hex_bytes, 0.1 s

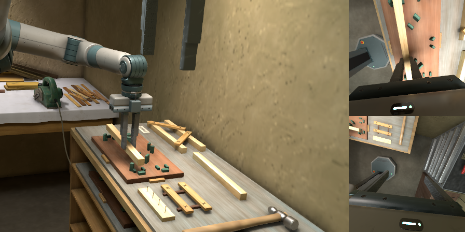R -4 112 737, 0 100 0, 51 0 -86, 128. L -104 502 1312, 0 100 0, 90 0 44, 21. Base. Camera 582, 3 29 96, 100 -9 0

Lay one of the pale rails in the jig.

80080080080080080000080080080A800800800FFF800800800
